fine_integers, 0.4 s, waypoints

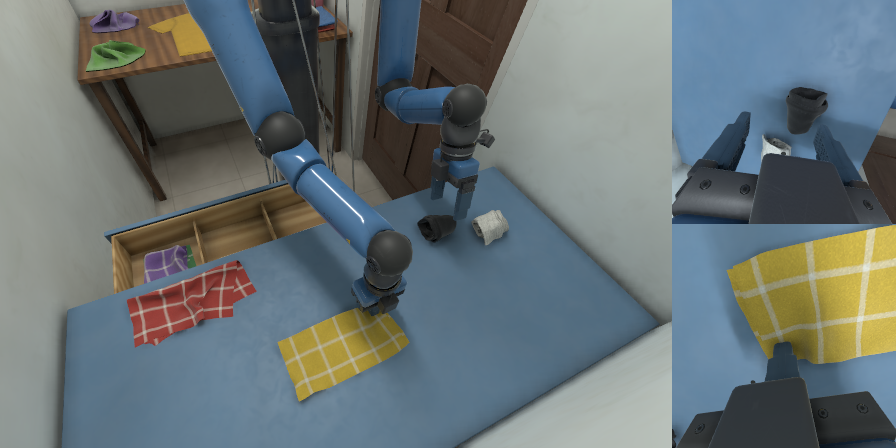R 603 -77 764, -1 0 -100, 4 -100 0, 0. L 488 164 879, 27 -2 -96, -96 8 -27, 80. Base. Camera 829 -284 1444, -55 26 -79, 41 91 2
60263,-7739,76412,31366,560,-135,0,48817,16399,87905,-19925,21563,-2997,7973,0,0,0

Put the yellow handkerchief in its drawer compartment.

60241,-6513,76163,31374,568,-142,40,48823,16394,87894,-19925,21563,-2996,8028,-5,-5,-2
